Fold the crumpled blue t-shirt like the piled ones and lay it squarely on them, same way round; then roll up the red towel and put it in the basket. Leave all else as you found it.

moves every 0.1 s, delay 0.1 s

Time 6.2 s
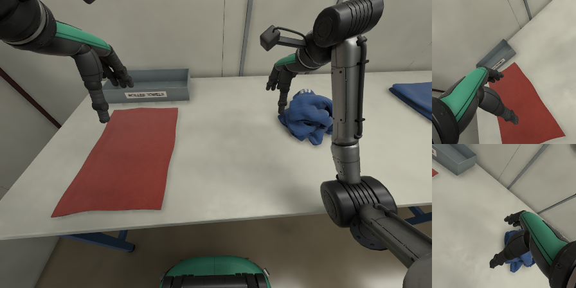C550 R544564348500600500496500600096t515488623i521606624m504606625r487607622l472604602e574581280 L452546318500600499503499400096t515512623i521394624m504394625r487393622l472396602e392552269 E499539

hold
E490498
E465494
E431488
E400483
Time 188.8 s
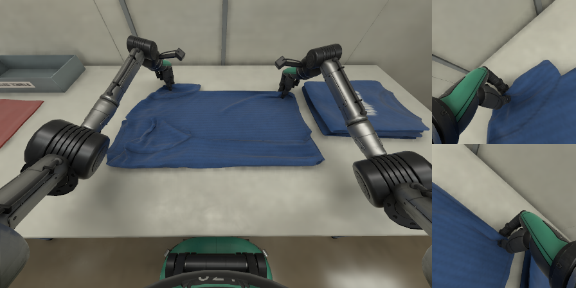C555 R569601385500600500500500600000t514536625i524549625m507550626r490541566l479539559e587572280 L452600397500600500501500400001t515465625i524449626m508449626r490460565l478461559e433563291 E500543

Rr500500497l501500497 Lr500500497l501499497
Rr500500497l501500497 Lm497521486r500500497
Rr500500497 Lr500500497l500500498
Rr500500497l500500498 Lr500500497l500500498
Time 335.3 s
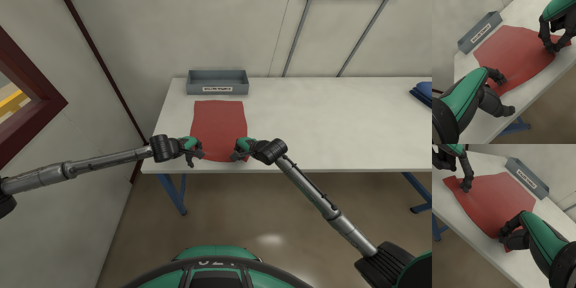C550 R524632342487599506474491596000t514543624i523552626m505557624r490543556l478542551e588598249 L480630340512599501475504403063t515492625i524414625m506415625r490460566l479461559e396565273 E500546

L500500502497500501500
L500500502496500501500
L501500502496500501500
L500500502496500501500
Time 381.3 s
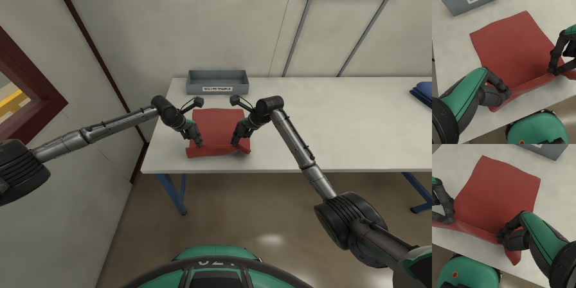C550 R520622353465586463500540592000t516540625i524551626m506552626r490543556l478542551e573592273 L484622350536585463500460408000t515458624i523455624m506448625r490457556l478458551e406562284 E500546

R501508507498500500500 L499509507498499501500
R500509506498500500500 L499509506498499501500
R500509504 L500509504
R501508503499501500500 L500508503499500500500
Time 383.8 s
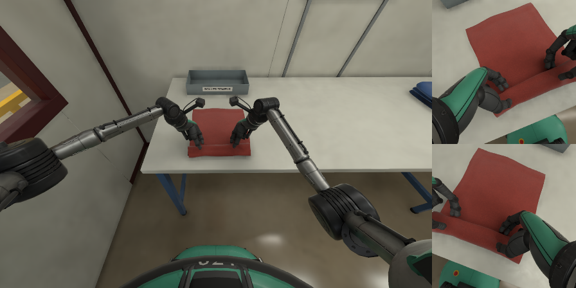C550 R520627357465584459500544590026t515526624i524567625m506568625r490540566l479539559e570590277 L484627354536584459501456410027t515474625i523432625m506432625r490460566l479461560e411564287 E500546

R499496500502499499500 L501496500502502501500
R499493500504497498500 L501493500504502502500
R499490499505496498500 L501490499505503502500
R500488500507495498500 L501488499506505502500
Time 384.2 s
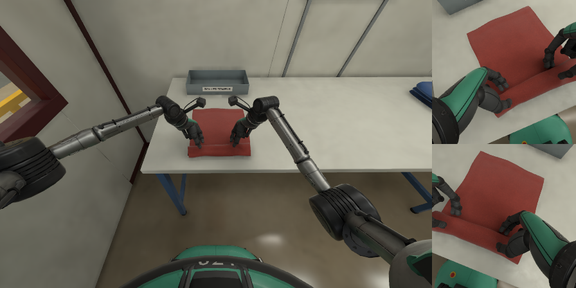C550 R520625357467586461498540591026t515526624i524567625m506568625r490540566l479539559e570590277 L484626355534586462499460408027t515474625i523432625m506433625r490460566l479461560e411563287 E500546

R500487499508495497500 L500486500508506503500
R500488497508495497500 L500487497508505504500e491491499
R501490493509495497500 L499490493509505503500
R502493490509496497500 L498493491509504503500
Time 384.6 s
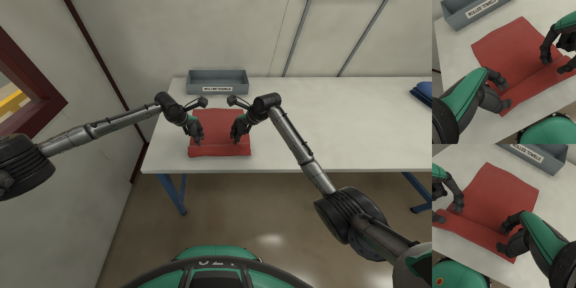C550 R520620356473591470493529595026t515526624i524567625m506568625r490540566l479539559e573590275 L484620354527592470493471405027t515474625i523432625m506433625r490460566l479461560e408560287 E500546

R502494488509496497500 L498494488509504503500
R503495488509496497500 L497495488509504502500
R503495488509496498500 L497495488509504502500
R503495488509496498500 L497495488509504502500
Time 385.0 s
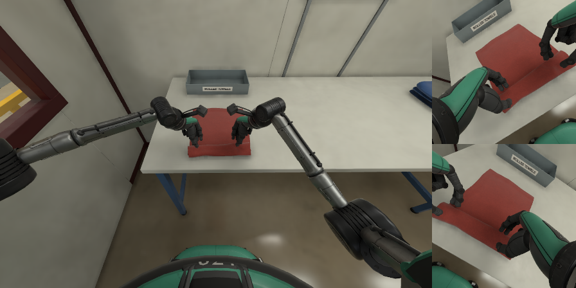C550 R522618352479596482488516598026t515526624i524567625m506568625r490540566l479539559e578593269 L483618350522596482488484402027t515474625i523432625m506433625r490460566l479461560e402559283 E500546

R503496488509496497500 L497496487509505503500
R502496488509495497500 L497496488509504503500
R503496488509495498500 L497496488510504502500
R503495488509496498500 L497495488510504502500
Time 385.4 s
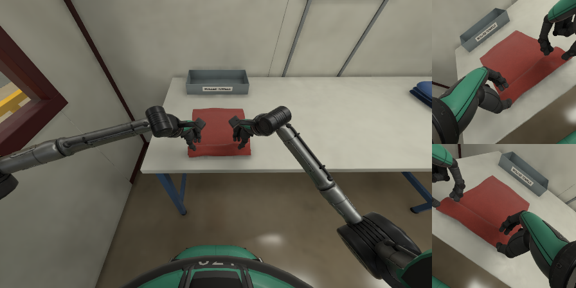C550 R523616347483598494482503598026t515526624i524567625m506568625r490540566l479539559e584595262 L481616345517598494483497402027t515474625i523432625m506433625r490460566l479461560e397559278 E500546

R503495487509496497500 L497496488509504503500
R503496487510496497500 L497496488509504503500
R503496488510496498500 L497496488509504503500
R503496488509496498500 L497496487509504502500
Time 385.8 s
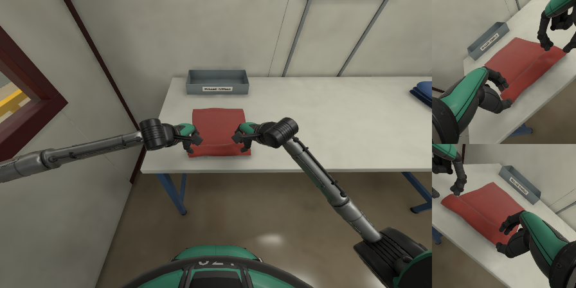C550 R524614342487599508476489596026t515526624i524567625m506568625r490540566l479539559e589595255 L480614340513599508476511403027t515474625i523432625m506433625r490460566l479461560e393559273 E500546

R503496488509496497500 L497496488509504502500
R503496489509496497500 L497496489509504502500
R502497490508496498500 L497497490508504502500
R502497492506497498500 L498498492506503502500
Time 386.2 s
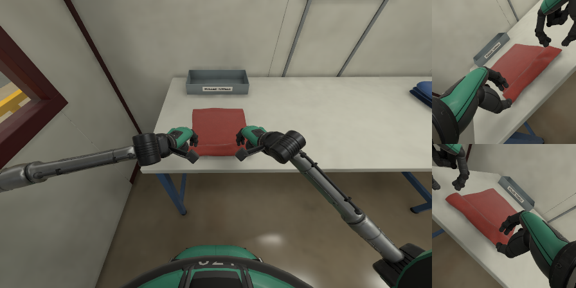C550 R526612338490597520470477593026t515526624i524567625m506568625r490540566l479539559e595595247 L478612336511597520470523407027t515474625i523432625m506433625r490460566l479461560e389559268 E500546

R501498494504498499500 L499498494504502502500
R501499496502499499500 L499498496503501501500
hold
L500500500
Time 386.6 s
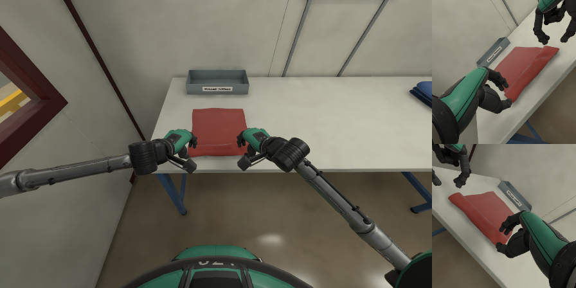C550 R526612336491596525467473590026t515526624i524567625m506568625r490540566l479539559e597594243 L478612334509596526467528410027t515474625i523432625m506433625r490460566l479461560e387559265 E500546

hold
hold
Lt504498500i501496501m500499500
Lt527486497i502477500m500487504r500501505l500500501
Lt547467485i503450491m500460503r498491535l500500514
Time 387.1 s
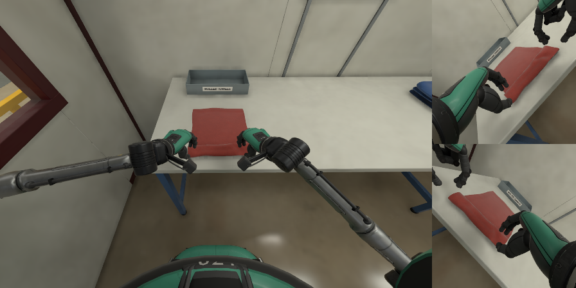C550 R526612336491596525467473590026t515526624i524567625m506568625r490540566l479539559e597594243 L478612334510596526467528410027t518473625i524429626m506432625r490460566l479461560e387559265 E500546

Lt546450469i502441479m499432489r493449553l492478540
Lt520442458i501454477m498438479r492404529l483435536
Lt495453462i500474481m498458475r495413499l481423512
Lt490475479i500489490r499451482l488441485
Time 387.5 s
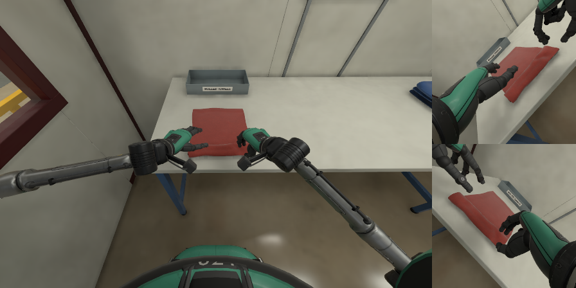C550 R526612336491596525467473590026t515526624i524567625m506568625r490540566l479539559e597594243 L478612334510596526467528410037t571414587i527364605m505360614r482388619l466419605e387559265 E500546

Lt493491493m499492492r501485489
Lt494496499i500498497r500492493l500492491
Rt504502501i500505501m500501500 Lt494497500i500498497r500494494
Rt528515498i502523501m501513504r500499507l500500501 Li500499498
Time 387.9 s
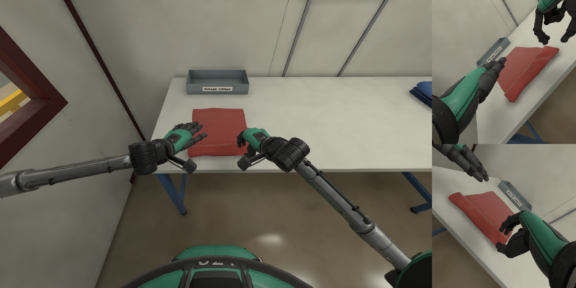C550 R526612336491596525467473590026t515526624i524567625m506568625r490540566l479539559e597594243 L478612334510596526467528410030t559397574i527357598m504347603r483358600l460378586e387559265 E500546

Rt546534485i503550492m500542503r499507532l500500514 Ll500499500
Rt545551468i502560479m499569487r494547553l493522541 Ll500500501
Rt519557457i501548474m498565476r494592532l483565536 Ll500500501
Rt495545464i500525481m498537479r494590500l481577512 Lt501500500
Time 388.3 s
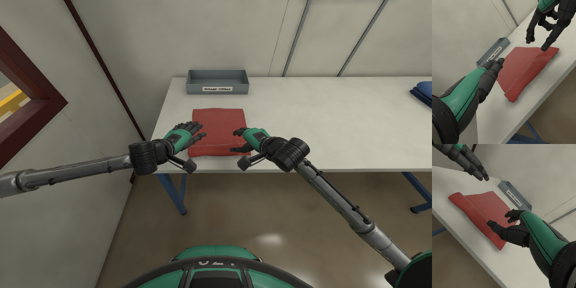C550 R526612336491596525467473590043t568567603i527625613m506625623r488566615l477548592e597594243 L478612334510596526467528410029t556396574i527357597m504347602r483355598l460377585e387559265 E500546

Rt488527478i500510490m499513489l487555488
Rt494509492i500505495m500507493r499516489l498522487 Ll500500499
Rt494503500r499508492l500508493 Lt499500500l500499499
R500502500501500500500t496501501r499506494l500506494 L500502499l500500499
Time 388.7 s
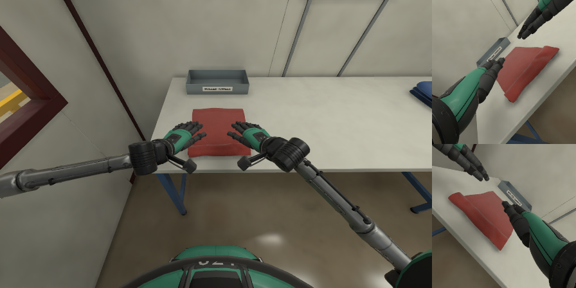C550 R526612336491596525467473590030t560602574i527643597m505652604r483640603l460618590e597594243 L478612334510596526467528410029t557396574i527357597m504347602r483355598l460377585e387559265 E500546

R500505499502500501500t496502500m500501499 L501505499501500500500t499500500e501500501
R500510498502500501500m500501498 L502510498502500499500
R500514498503501501500 L503514498503499499500
R499517498504501501500t501500500m500501498 L503517497503499499500
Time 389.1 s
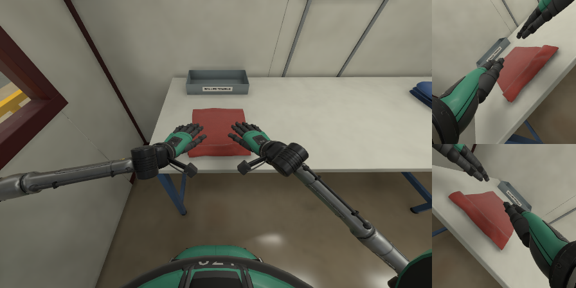C550 R526615336490596528467470590029t556604574i527644597m505653603r482645597l460623585e598594241 L478615334510596528468530410029t555396574i527357597m504347602r483355598l460377585e387559265 E500546

R499519498504501501500m500501498 L504519496504499499500
R499521498504501502500m500502497 L504521496505499499500
R499521497504501502500e496503485 L505522496505499499500
R500521497505501501500t499500500m500503497e495503485 L504521496504498498500
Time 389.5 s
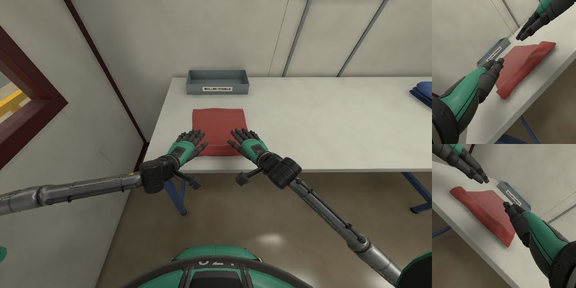C550 R526623335488593533470464588029t557604574i527644597m505651605r482645597l460623585e596596235 L480623332511593534470536412029t555396574i527357597m504347602r483355598l460377585e389565264 E500546

R499521498505502501500e492504485 L505521496504498498500
R499522498505502502500m500503496e490506485 L504522496504499499500
R499522498504501502500m500502497e488506484 L504521496504499499500
R500522498504501501500m500500499e487506485 L504521497504499499500
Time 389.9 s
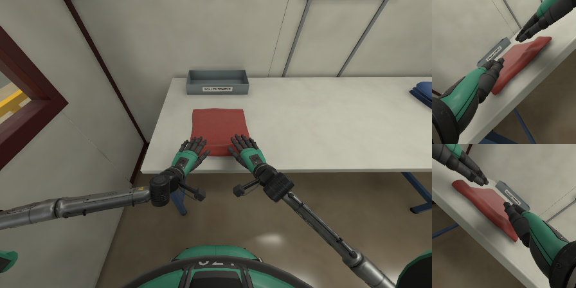C550 R526633334487591540473458586030t556604574i527644597m505654602r482645597l460623585e593597229 L482633331512591539473541413029t555396574i527357597m504347602r483355598l460377585e392572262 E500546

R500520498m500499501e488505488 L503521498503499499500
R499520498502500501500e489505491 L502521498502499499500
R499518500e491504495 L501518499
R500515500 L500514500
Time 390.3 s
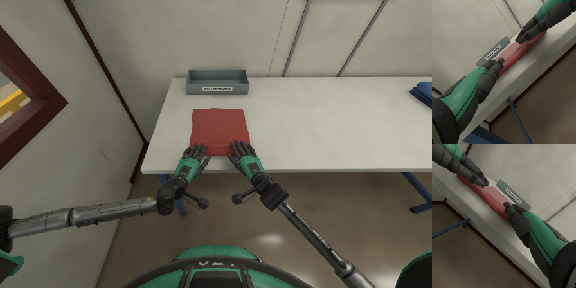C550 R525641334486589544473454585030t556604574i527644597m505653602r482645597l460623585e588600224 L483641330513589543475545415029t555396574i527357597m504347602r483355598l460377585e396577261 E500546

R501510500 L500511500
R501506500 L500506500
L499502500
hold
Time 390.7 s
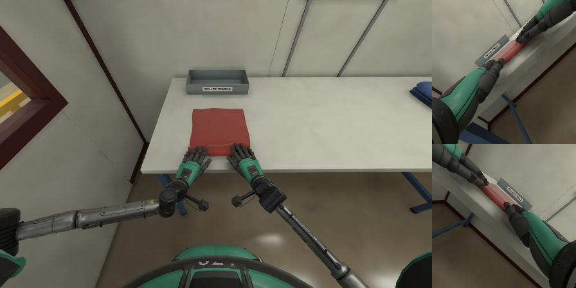C550 R525645334486589544474454585030t556604574i527644597m505653602r482645597l460623585e586601223 L483645330513589543475545415029t555396574i527357597m504347602r483355598l460377585e397579260 E500546

L500500500
hold
R500500501 L500500501
R500501502500501499500 L500500502
R500502504 L500501505
R500502506 L500501507
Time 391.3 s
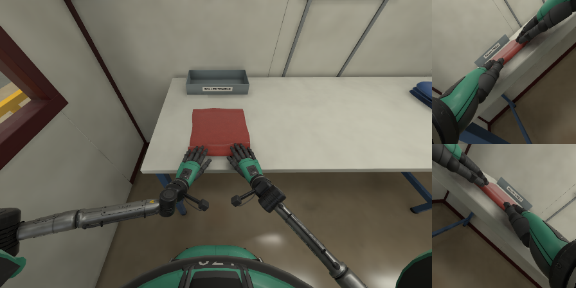C550 R525646334487589544474454585030t556604574i527644597m505653602r482645597l460623585e585601223 L483646331513589543475545415029t555396574i527357597m504347602r483355598l460377585e397579260 E500546

R499501508499500500500 L500501508
R500500509 L501500509e502498507
R501499509 L501499510
R500499509 L500500510
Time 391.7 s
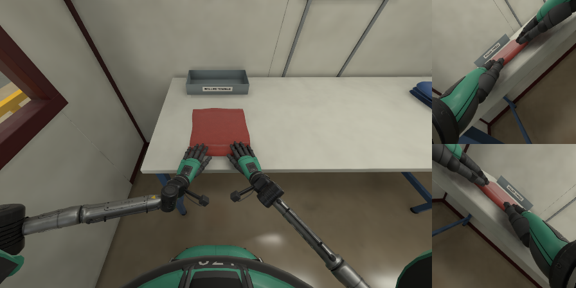C550 R525646338487589543474455585030t556604574i527644597m505653602r482645597l460623585e585601226 L483646335513589544474546415029t555396574i527357597m504347602r483355598l460377585e399579262 E500546

R500499510 L500499510
R500500510 L500499509
R500500510 L499500509
R499499510 L500500510
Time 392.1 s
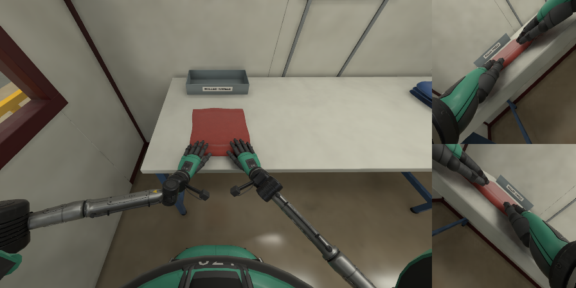C550 R525646342487589543474455585030t556604574i527644597m505653602r482645597l460623585e585602230 L483646339513589543475545415029t555396574i527357597m504347602r483355598l460377585e400579264 E500546

R500499510 L500499510
R500499510 L500499510
R501499510 L500499510
R500499510 L500499510
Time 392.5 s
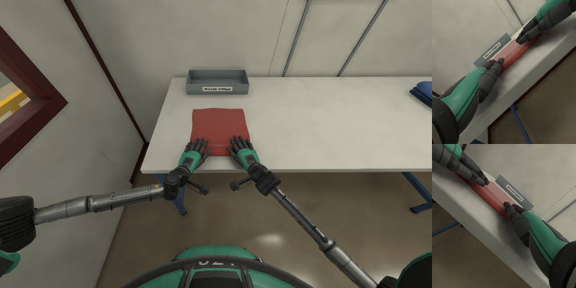C550 R525646347487589543474455585030t556604574i527644597m505653602r482645597l460623585e584602234 L483646343513589543474545415029t555396574i527357597m504347602r483355598l460377585e401579265 E500546

R500500510 L500499510
R500500510 L500499510
R500499509 L500500509
R500499508 L500500508
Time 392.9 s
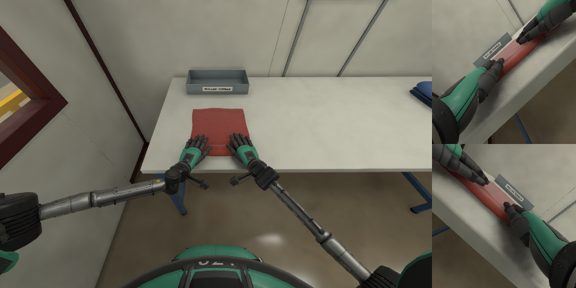C550 R525646351487589543474455585030t556604574i527644597m505653602r482645597l460623585e584602238 L483646348513589543474545415029t555396574i527357597m504347602r483355598l460377585e402579267 E500546

R500500506 L500500506
R500499505 L500499505
hold
hold
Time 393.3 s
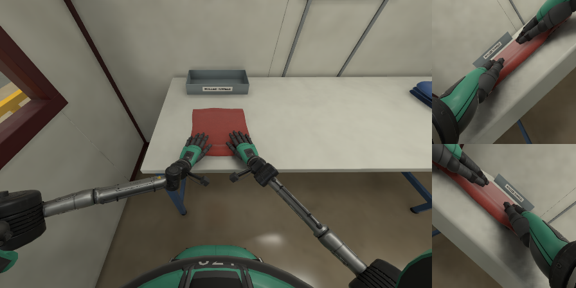C550 R525646353487589543474455585030t556604574i527644597m505653602r482645597l460623585e583602241 L483646350513589543475545415029t555396574i527357597m504347602r483355598l460377585e403579268 E500546

R500500500 L500500500
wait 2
R500495500 L500495500e498495503
R500490500 L500490500
R500484499 L500484500
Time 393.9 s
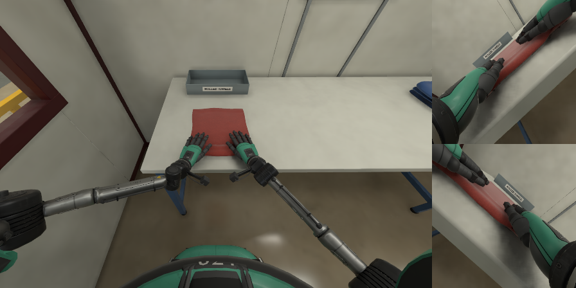C550 R525645354487589543474455585030t556604574i527644597m505653602r482645597l460623585e583601241 L483645350513589543475545415029t555396574i527357597m504347602r483355598l460377585e403579269 E500546

R500481499499500501500 L500481498499500500500
R499479498497501502500 L501479497496500498500
R498479497494501503500e512493508 L501479496494499496500
R498480496493501504500e512492509 L501480495493498496500
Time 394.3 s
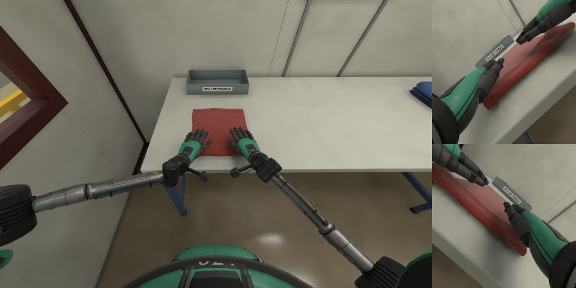C550 R525638353486590541475456586030t556604574i527644597m505653602r482645597l460623585e586600242 L484638350514590541475544414029t555396574i527357597m504347602r483355598l460377585e400575270 E500546

R498481495492502505500e509494508 L501481495492498496500
R497481494492502506500 L501481494492499495500
R497481494492501505500 L501481494492499495500
R497481494492501505500 L501481495492498495500
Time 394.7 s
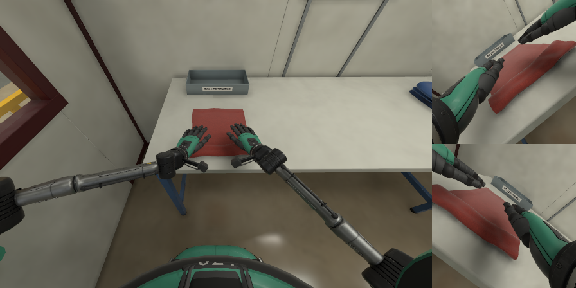C550 R524630351480593532480465591030t556604574i527644597m505653602r482645597l460623585e590598245 L484630347519593532480535409029t555396574i527357597m504347602r483355598l460377585e397570271 E500546

R497481495492502505500 L502482495492498495500
R498484496492502504500 L501483495492499496500e495486504
R499485496493501504500 L501486495493499496500e495487503
R499489497495501503500 L501489497495499497500
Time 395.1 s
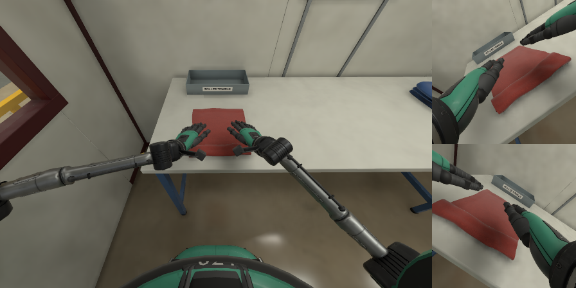C550 R523622348475594521484475595030t556604574i527644597m505653602r482645597l460623585e591596249 L485622344525594521484525405029t555396574i527357597m504347602r483355598l460377585e394565272 E500546

R499493498497501502500 L500492498497499498500
R499496499
hold
R500499500
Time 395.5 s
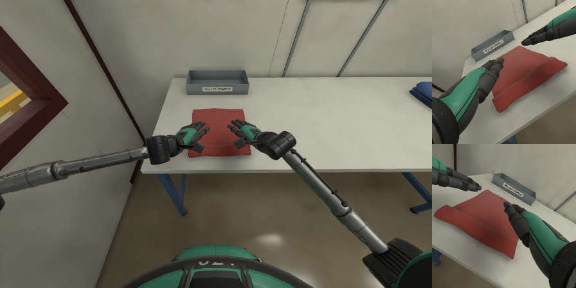C550 R522619347472595517486479597030t556604574i527644597m505653602r482645597l460623585e592596250 L485619343528594517487521403029t555396574i527357597m504347602r483355598l460377585e393562272 E500546

hold
hold
Lt511508505i500505506m500502502r500501501
Lt523533521i499513514m501513511r500520515l500506507
Lt514562538i498528523m502529519r504571519l506542520
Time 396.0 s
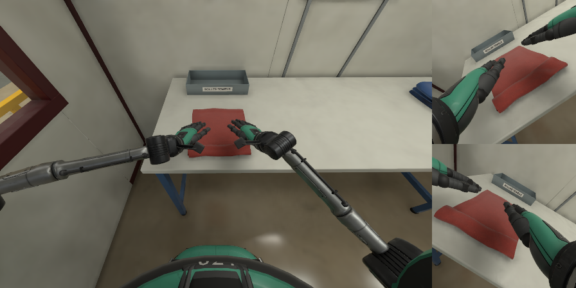C550 R522619347472595517486479597030t556604574i527644597m505653602r482645597l460623585e592596250 L485619343528594517486521403031t562400577i527359600m504349604r483356599l460378585e394563272 E500546

Lt479584544i497530520m502535518r507597485l516576501
Lt441584529i498520512m501531511r507577455l517571468
Lt447554511i499512505m500519504r504532455l505540460
Lt468529498i500505502
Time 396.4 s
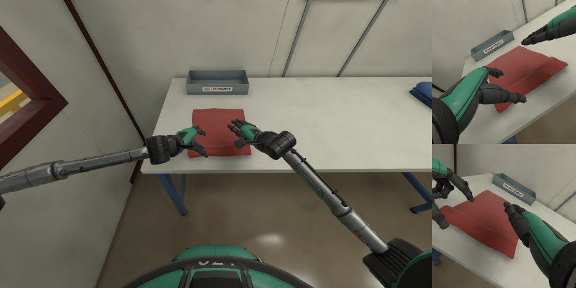C550 R522619347472595517486479597030t556604574i527644597m505653602r482645597l460623585e592596250 L485619343528594517486521403090t536495626i524390622m506389625r490459581l473460576e393562272 E500546

Lt490511497r500501493l504500491
Lt495505498r500499495
Ll501499497
Lt499500500r500500498
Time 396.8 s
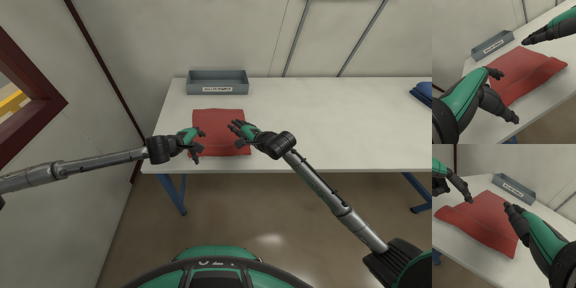C550 R522619347472595517486479597030t556604574i527644597m505653602r482645597l460623585e592596250 L485619343528594517486521403096t516513623i524394624m506394625r490460567l479462561e394563272 E500546

Lr500500499
Rt505497502i500497503m500499501
Rt521476515i499488512m500491508r501486512l501497504
Rt519447533i498479518m501479516r503443523l503475516
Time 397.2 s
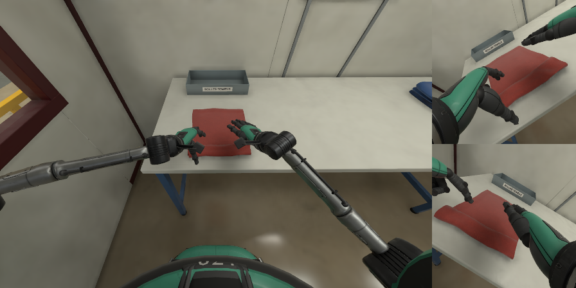C550 R522619347472595517486479597030t559602575i527642599m505652603r482644598l460623585e592596250 L485619343528594517486521403096t515513623i524394624m506394625r490460566l478461560e394563272 E500546

Rt491420545i498473520m501464519r506406498l513434511
Rt447411535i498474515m501465514r507416456l518423477
Rt443435517i499484509m501476507r506456451l512447460
Rt465465501i499492504l508485467
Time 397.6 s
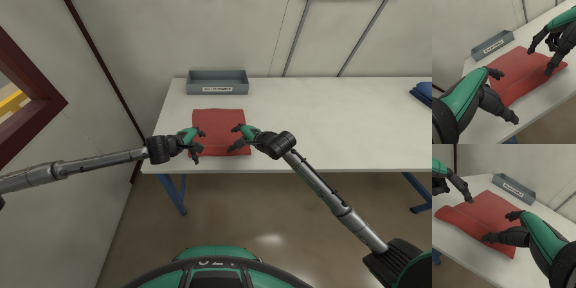C550 R522619347472595517486479597086t542510626i524610622m506613624r490542584l472543584e592596250 L485619343528594517486521403096t515513623i524394624m506394625r490460566l478461560e394562272 E500546

Rt489486497r500499493l504499487
Rt493495498m500499500r500501495l502500495
Rt494503501i500498501m500498500r500501496l501500497 Lt500498500i500503501m500502500
R500501500t496510501i500494501m500493500 Lt500493501i500511501m500507500
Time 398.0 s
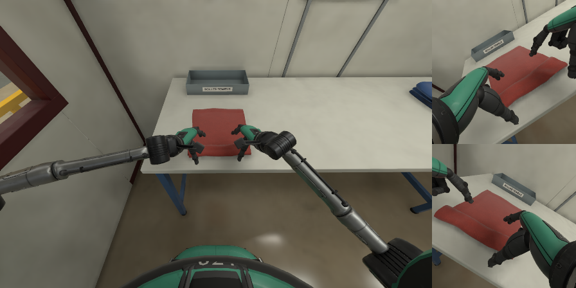C550 R522619347472595517486479597096t517488623i524605625m506606626r490540568l479539561e592596250 L485619343528594517486521403096t515513623i524394624m506394625r490460566l478461560e394563272 E500546

Rt499511501i500489501m500488500 L501501500t500488501i500516501m500512500
R500502500t500511500i500488500m500489500 L501502500t500486501i500513500m500513500
R500503500t500511500i500490500m500489500 L500503500i500511500m500513500
R499503500t500512500i500490500m500488500 L500502501i500513500m500512500
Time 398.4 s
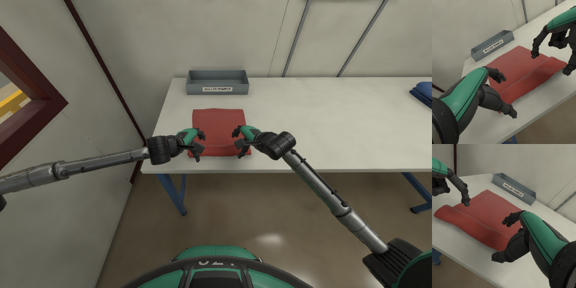C550 R522620347472595517486479597076t515502625i523592626m506594625r490540566l479539560e592596250 L485620343528594517486521403074t516498626i524411625m506408625r490460566l478461560e394563272 E500546

R499502500t500513500i500489500m500488500 L500502501499500500500t499497498i500512500m500512500
R500502500t500512500i500490500m500488500 L500502501t500491500i500512500m501512500
R500502500t500510500i500489500m500488500 L500502500t500487500i500505500m501512500
R500502501t500509500i500489500m500489500 L501502500t500487500i500505500m500506500
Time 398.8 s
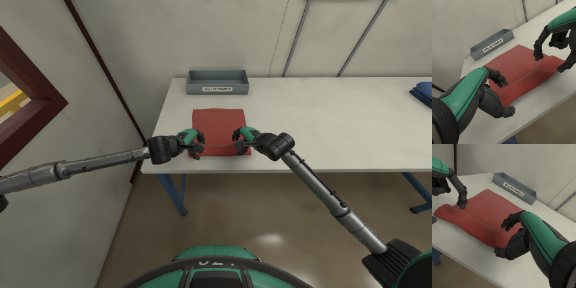C550 R522621347472595516486479597047t515517625i523579626m506579626r490540566l479539560e591596250 L485621344528595516486520403051t515491624i524426625m506423625r490460566l478461560e394563272 E500546

R499502501t500506499i500495499m500496499r500500499 L501502501t500489500i500504500m500505500
R499502500t500498500i500498500m500499500r500499500 L500502501t500499500i500501500m500501500
R500502500t500501500i500498500m500498500r500499500 L500502500t501488498i499508499m500508498r500500499l501500498
R500502500t501513497i499492498m500492498r500500499l500500499 L500502500t500498500i500501500m500501500r500500501l501500500
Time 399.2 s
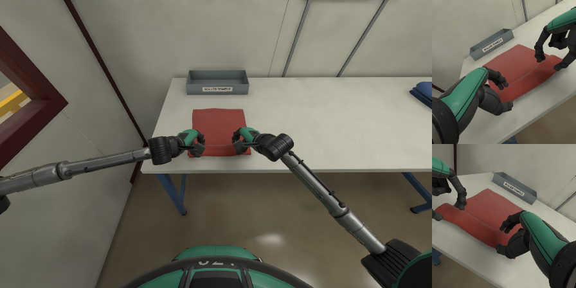C550 R522622347472595517486479597035t515522624i523571625m506572625r490540566l479539559e591596250 L485622344528595516486520403036t515480624i524430625m507429625r490460566l478461560e394564272 E500546

R500502500t500501500i500499500m500499500 L500503500r500500501
R500503500t500499500m500501500r500501500l500500501 L500503501t500490498i500504499m500504499r500500499l500500499
R500503500i501503501l500500501 L501502501t499499500i500499500m500499500r499500500l500499500
R499503500r500500501 L501502500r500500501
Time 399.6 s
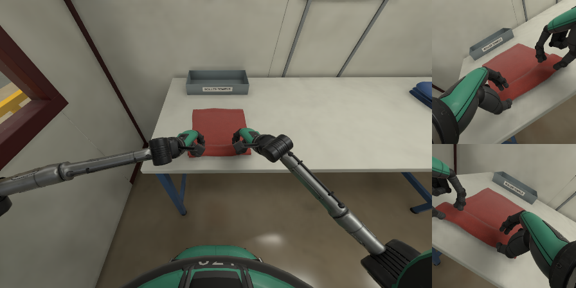C550 R522623347472595517486479597029t515525624i523569625m506569625r490540566l478539559e591596249 L485623344528595516486520403022t516472623i523434625m506434624r490460565l479461559e395564272 E500546

R499502500 L500502500m500497501r500500501l500500501
R500502500 L500502501
R500502500 L500502501
R500504500499500501500 L500504500
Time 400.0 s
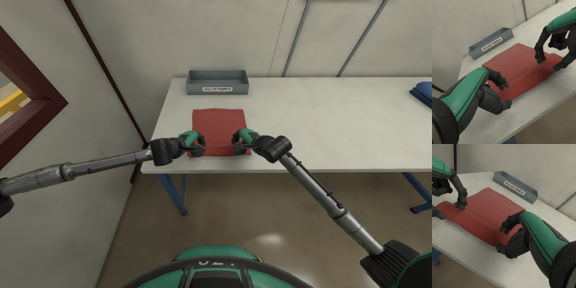C550 R522624348472595517486479597029t515525624i524569625m506570625r490540566l478539560e590597249 L486624345528595516486520403029t515475624i524431625m507431625r490460566l479461560e395565273 E500546

R500507500 L500507500
R500509500500500500500 L500509500
R500509500 L500509500
R500508500 L500508500
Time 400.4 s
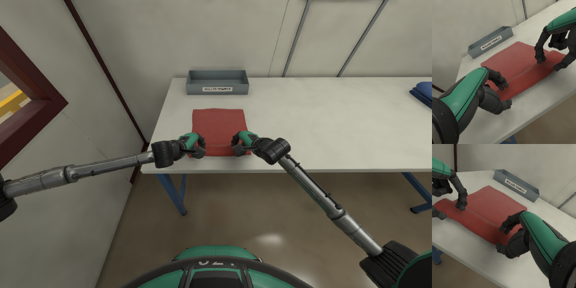C550 R521627348471594516486480597029t515525624i524569625m506570625r490540566l478539560e590597249 L486627345528595516486520403029t515475624i524431625m507431625r490460566l479461560e396566272 E500546

R500507500 L500507500
R500506500 L500505500
R500504500 L500504500
R500502500
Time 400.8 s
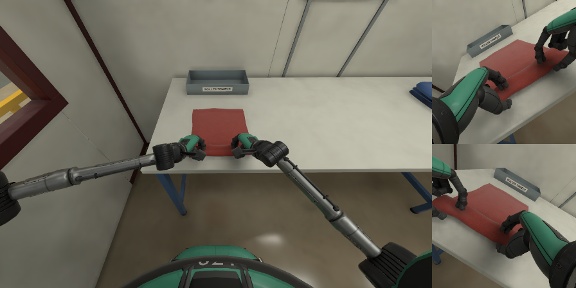C550 R521630348471594516486480597029t515525624i524569625m506570625r490540566l478539560e590597248 L486630345528595516486520403029t515475624i524431625m507431625r490460566l479461560e397568272 E500546

hold
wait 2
R500500500m500500501 L500501500
hold
R500501500
